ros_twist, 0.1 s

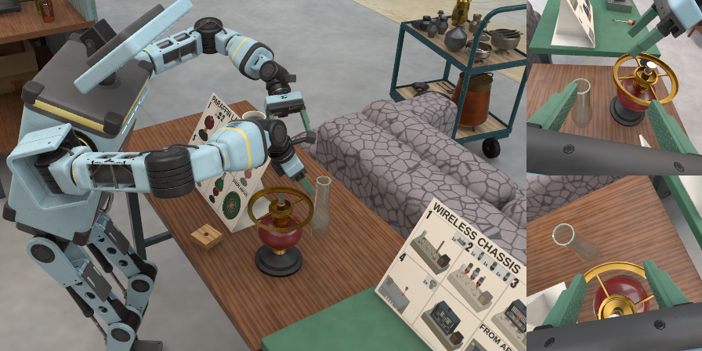R 637 -71 292, 47 22 -85, 43 -90 0, 70. L 589 123 329, 35 -81 -47, -92 -39 -3, 86. Base. Camera 648 -1366 1257, -8 80 -59, 99 11 1

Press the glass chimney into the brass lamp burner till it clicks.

right_twist: {linear: {x: 0.075, y: 0.224, z: -0.049}, angular: {x: -0.02, y: 0.02, z: 0.58}}
right_gripper: {position: 0.070}
left_twist: {linear: {x: -0.024, y: 0.227, z: 0.054}, angular: {x: -0.37, y: -0.13, z: 0.13}}
left_gripper: {position: 0.086}
cmd_vel: {linear: {x: 0.000, y: 0.000}, angular: {z: 0.00}}
